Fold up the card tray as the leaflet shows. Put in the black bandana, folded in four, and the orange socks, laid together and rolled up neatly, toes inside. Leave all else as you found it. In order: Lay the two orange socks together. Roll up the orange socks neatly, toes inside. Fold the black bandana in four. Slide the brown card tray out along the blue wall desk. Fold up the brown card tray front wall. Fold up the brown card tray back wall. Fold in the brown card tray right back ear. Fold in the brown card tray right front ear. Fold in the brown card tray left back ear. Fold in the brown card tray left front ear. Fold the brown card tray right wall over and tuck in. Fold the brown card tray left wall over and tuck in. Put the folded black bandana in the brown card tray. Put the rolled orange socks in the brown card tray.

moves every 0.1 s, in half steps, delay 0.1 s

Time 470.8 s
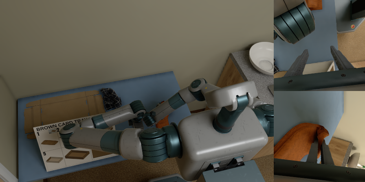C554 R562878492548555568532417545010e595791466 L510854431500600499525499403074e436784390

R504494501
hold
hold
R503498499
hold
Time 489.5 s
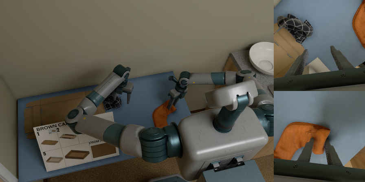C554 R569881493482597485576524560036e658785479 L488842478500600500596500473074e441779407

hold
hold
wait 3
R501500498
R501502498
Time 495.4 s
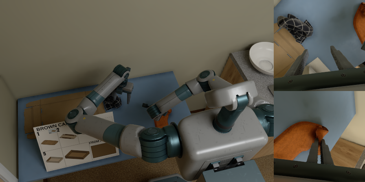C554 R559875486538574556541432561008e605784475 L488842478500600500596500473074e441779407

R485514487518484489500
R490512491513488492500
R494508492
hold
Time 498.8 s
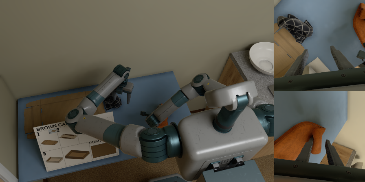C554 R557875484536564567530423557040e598786470 L488842478500600500596500473074e441779407

R489486475492502506500
R492484480492502506500
R496486486492500504500
hold
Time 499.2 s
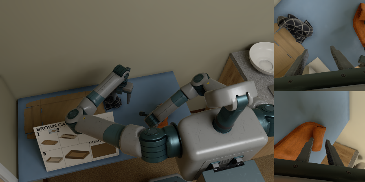C554 R555873480535568564533427560040e598785470 L488842478500600500596500473074e441779407

hold
hold
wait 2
R503496499494502504522
R504494499489502507500
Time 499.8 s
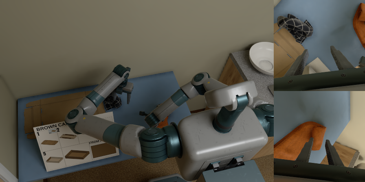C554 R555872480535569563533428561045e598784471 L488842478500600500596500473074e441779407

R506490502482502511500
R508488502477502513500
R507484504471504518500
R509484505468504519500
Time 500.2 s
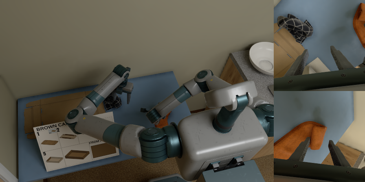C554 R555871480531578555538437568062e606781477 L488842478500600500596500473074e441779407

R508488507466504520500
R509492505466504520500
R506496506468504521500
R506500506468504521500
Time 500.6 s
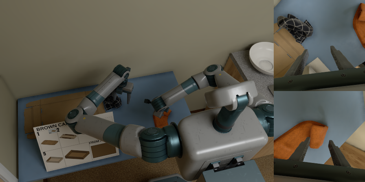C554 R556869482522590537546457578062e619777482 L488842478500600500596500473074e441779407

R506502506468502521500
R508500509465502522500
R508500509465504522500
R508500509465504522500
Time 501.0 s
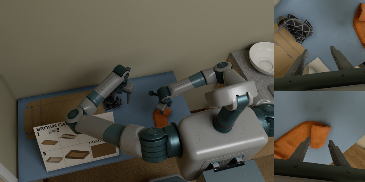C554 R557869483512597520550476583062e628776484 L488842478500600500596500473074e441779407

R508500509467504523500
R507498511467502523500
R507496511470504522500
R505496510473502518500
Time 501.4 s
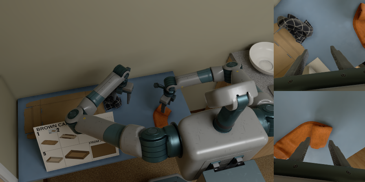C554 R558870485500600500554500584062e640777485 L488842478500600500596500473074e441779407

R506498508478502516500
R504498506482502511500
R503498503489502507500
hold
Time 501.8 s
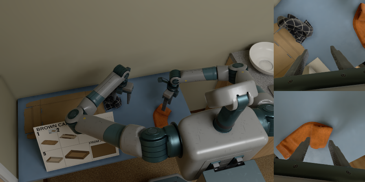C554 R559869487490598485554518582062e646778484 L488842478500600500596500473074e441779407

R503498499499500502500
hold
hold
R506508508494508504493
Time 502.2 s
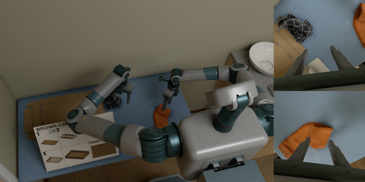C554 R559869487489598483554521582062e647778484 L488842478500600500596500473074e441779407

R511520516489516509500
R513534519484520511493
R509542511486518512500
R503546505491512510493e501528485
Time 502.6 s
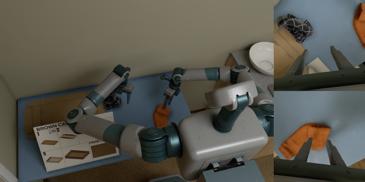C554 R560872489484596478559527576048e649781483 L488842478500600500596500473074e441779407

R502544501
R501530498499502502495
hold
R501504498
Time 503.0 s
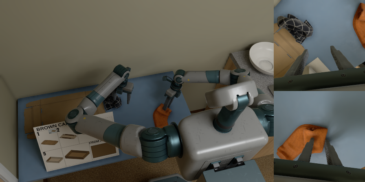C554 R560880490479594475561533572036e650785480 L488842478500600500596500473074e441779407

hold
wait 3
R501498498
R499498497
hold
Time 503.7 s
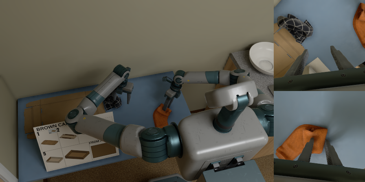C554 R560881490479594475561533572036e649785480 L488842478500600500596500473074e441779407

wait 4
R501500498
hold
R501502498
hold
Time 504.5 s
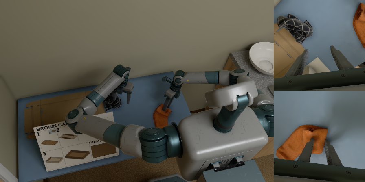C554 R560881490479595475561533572036e649785480 L488842478500600500596500473074e441779407

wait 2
R501500498500500500493
hold
R501500498500500500493
hold
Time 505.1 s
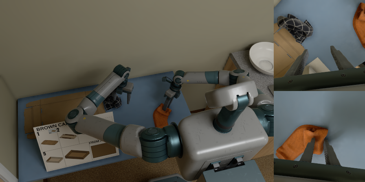C554 R560881490479594475561533572029e649786480 L488842478500600500596500473074e441779407

hold
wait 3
R503500499502500501493
hold
R504500499500500500494
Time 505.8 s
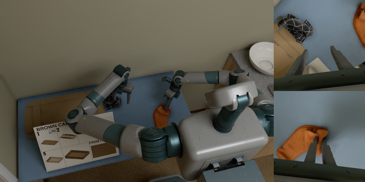C554 R559881490479594475561533572016e649786480 L488842478500600500596500473074e441779407

hold
R503502499501500498496
hold
R503500497502500501497
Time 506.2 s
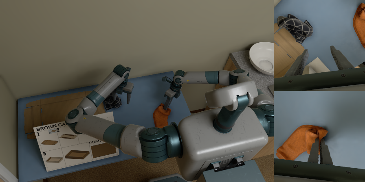C554 R559881490479594475561533572006e649785480 L488842478500600500596500473074e441779407

R503500497500500500500
hold
R503502499500500500504
hold
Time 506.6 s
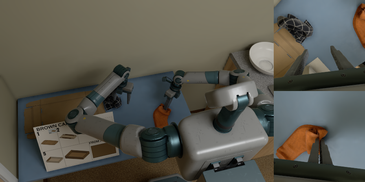C554 R560881490479594475561533572005e649785480 L488842478500600500596500473074e441779407

hold
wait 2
R503496499506500496500
R501492498511498491500
R499486496518496485500
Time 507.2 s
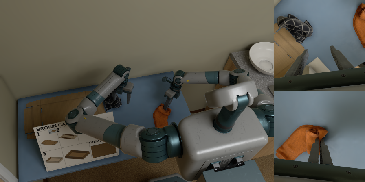C554 R560880490479595476561531572005e649785480 L488842478500600500596500473074e441779407

R498482493523494480500
R497478491527492475500
R496478488530492474500
R494478487531486475500
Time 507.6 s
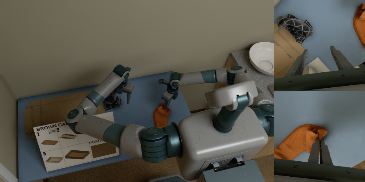C554 R559877488493599491561511578005e642780483 L488842478500600500596500473074e441779407

R494478487532482479500
R492480485532478479500
R494482481532478481500
R494484479532476481500
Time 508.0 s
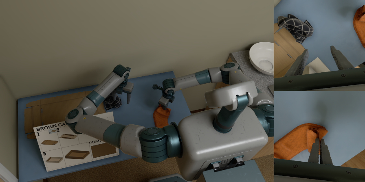C554 R557874487505600508553491584005e635778485 L488842478500600500596500473074e441779407

R494486479532476481500
R492490479531476483500
R492494479532474485500
R495496477531472489500
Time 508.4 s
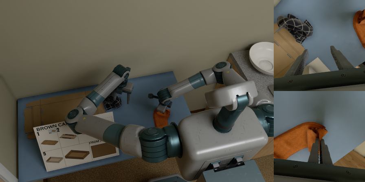C554 R556873483512595528539469587005e625776484 L488842478500600500596500473074e441779407

R495498475533472490500
R496498473533472490500
R496500473533472490500
R497502472530472491500
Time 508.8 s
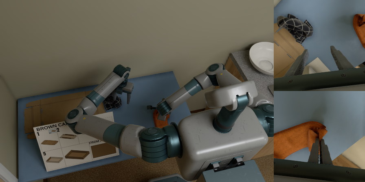C554 R555872479511587548521451584004e617777482 L488842478500600500596500473074e441779407

R497504472530472493500
R497506470531470495500
R497508472530470497500
R497512470528470499500
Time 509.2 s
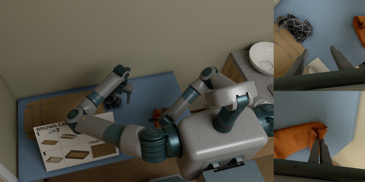C554 R554874474503575567503433575004e608782477 L488842478500600500596500473074e441779407

R499514472525474500500
R501512477519478500500
R501510484515484501500
R501506490508490501500
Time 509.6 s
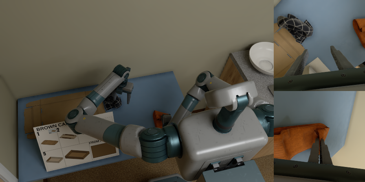C554 R553876470494566575494425566004e604785474 L488842478500600500596500473074e441779407

hold
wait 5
R504498499
hold
hold
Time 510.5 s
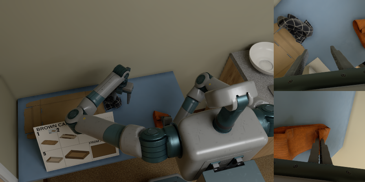C554 R553876469491564576492423564004e603786473 L488842478500600500596500473074e441779407

R499500497
R495500496e487498496
hold
R497500497
hold
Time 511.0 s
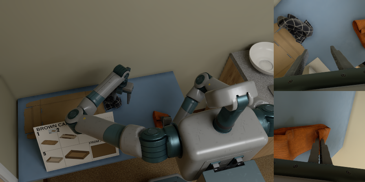C554 R553877469492564576493423564004e602786472 L488842478500600500596500473074e441779407

hold
hold
R501492503500500500516
R500488506
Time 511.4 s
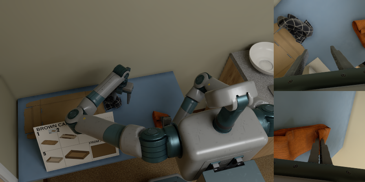C554 R552877469492564576492423564007e602786472 L488842478500600500596500473074e441779407

R501488509
hold
hold
hold
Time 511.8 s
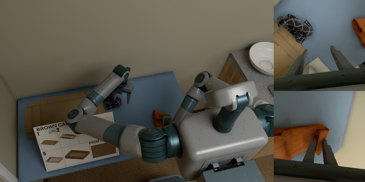C554 R552875470492564576492423564020e602785473 L488842478500600500596500473074e441779407

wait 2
R501490504500500500520
R499484508
R501484509
hold
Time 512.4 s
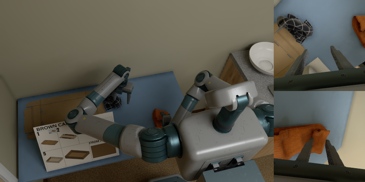C554 R552874472492564576492423564040e603783474 L488842478500600500596500473074e441779407

R502496501
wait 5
R503498490498500499500
R504496480496500501500
R505492472490500499500
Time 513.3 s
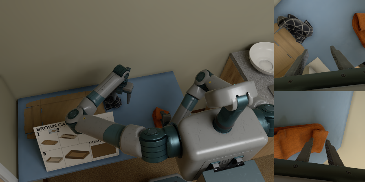C554 R552873471492565576492424564040e603783474 L488842478500600500596500473074e441779407

R505488472485500499500
R504484476482500498500
R505484478482500498500
R503488484
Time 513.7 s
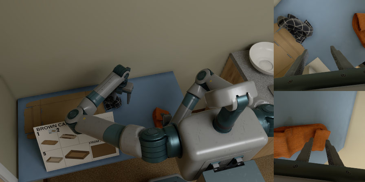C554 R552872467492570571492429570040e604781476 L488842478500600500596500473074e441779407

R502492492494500500500
hold
hold
hold
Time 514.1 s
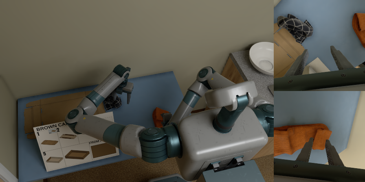C554 R553870466493574567491433574040e605780477 L488842478500600500596500473074e441779407

R503496499494500498522
R504492501488502498500
R503486503480502498500
R504484506473504498500
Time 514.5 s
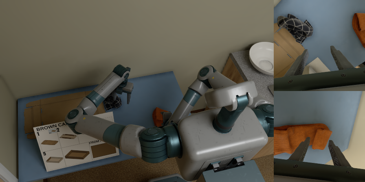C554 R553870466494577564491436576062e606778478 L488842478500600500596500473074e441779407

R504480508469504498500
R504482508465504499500
R502486507463504498500
R504492508461504498500e546456528
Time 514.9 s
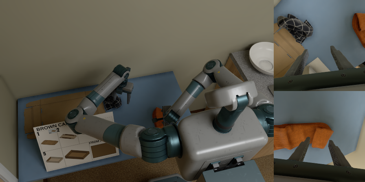C554 R553867467497589546492454589062e615770484 L488842478500600500596500473074e441779407

R503496509461504498500
R503498511462506500500
R500500513462506500500
R500500513462506500500
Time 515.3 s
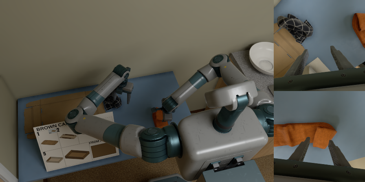C554 R553867469499596527494473596062e620765487 L488842478500600500596500473074e441779407

R500500513462506500500
R500500513462506500500
R500500513462508500500
R501498515462508500500
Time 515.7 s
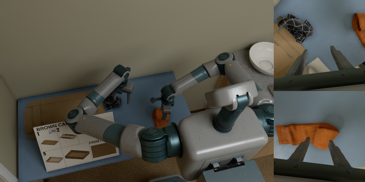C554 R553867472501600501498499600062e627764489 L488842478500600500596500473074e441779407

R499498515466506501500
R500498513468506502500
R501500511474504502500
R501498509479504501500
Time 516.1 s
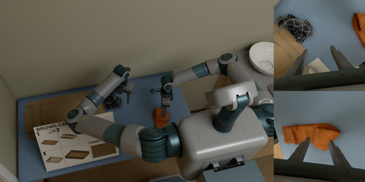C554 R553867475500598482502518598062e630766489 L488842478500600500596500473074e441779407

hold
hold
hold
hold
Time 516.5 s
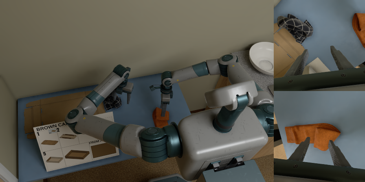C554 R552867475500597476503524597062e631767489 L488842478500600500596500473074e441779407

hold
R503500505498502499493
R504502512496506501500
R505504523491512501493
R507508530489516503500
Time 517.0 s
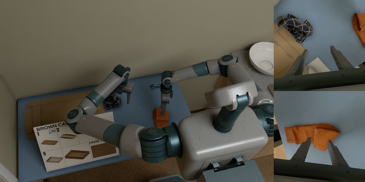C554 R553867477499597475505525597048e631767488 L488842478500600500596500473074e441779407

R506512533484520503500
R506518532484524503500
R505526523484522503500
R503532511487518502500
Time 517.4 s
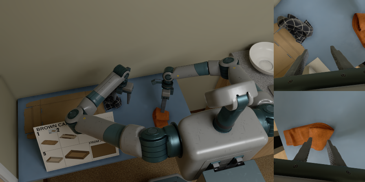C554 R553871483494594465517535592048e633772487 L488842478500600500596500473074e441779407

R501538503493512502497
R501540496497506501497
R501534496
R501526496
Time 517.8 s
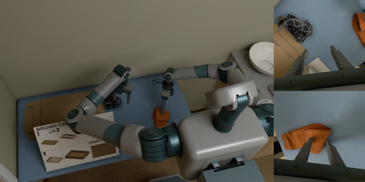C554 R553878483491592462522539589045e632777484 L488842478500600500596500473074e441779407

hold
hold
hold
hold
hold
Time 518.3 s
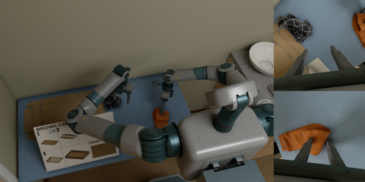C554 R553880483491592462522539590045e631778484 L488842478500600500596500473074e441779407

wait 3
R503498497
R501500496
R501502496
R501504496
R501504496
hold
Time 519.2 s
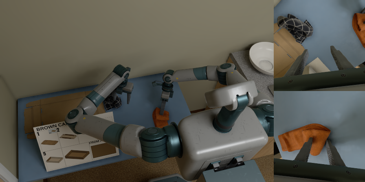C554 R553880483491592463522538590045e631778484 L488842478500600500596500473074e441779407

R502504494
hold
hold
R502504494498500499494
hold
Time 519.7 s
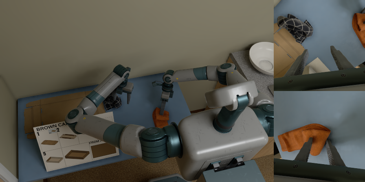C554 R553880483491592463522538590045e631778484 L488842478500600500596500473074e441779407

R502504494498500499494
hold
R503500497499500502495
hold
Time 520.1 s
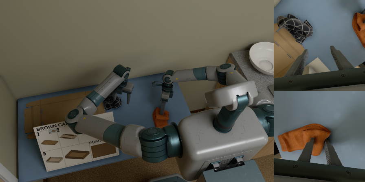C554 R553881482492592462522538590030e631779484 L488842478500600500596500473074e441779407

R503498499
hold
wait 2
R503498499500500500494
hold
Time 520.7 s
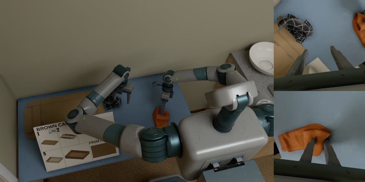C554 R553881482491592462522539589030e631779484 L488842478500600500596500473074e441779407

hold
R503498499500500500494
hold
R503498499502500501494
